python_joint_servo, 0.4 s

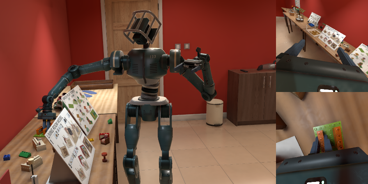R joints 42 79 -74 62 -73 41 -26, 410 -637 31, 32 0 -95, 0 -100 0, 15. L joints 11 42 32 136 -98 75 -3, 417 281 433, 80 -56 -22, -57 -82 3, 110. Torso joints 461. Base. Camera 2032 313 672, -96 -18 -22, -18 98 -4
right.servo_j([0.739, 1.373, -1.291, 1.080, -1.273, 0.724, -0.458])
right.gripper.move(0.015)
left.servo_j([0.186, 0.730, 0.562, 2.371, -1.704, 1.305, -0.058])
left.gripper.move(0.110)
torso.move(0.461)
base.move(0.000, 0.000, 0.000)

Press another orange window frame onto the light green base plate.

right.servo_j([0.739, 1.373, -1.291, 1.082, -1.273, 0.723, -0.457])
right.gripper.move(0.028)
left.servo_j([0.185, 0.729, 0.562, 2.371, -1.704, 1.305, -0.059])
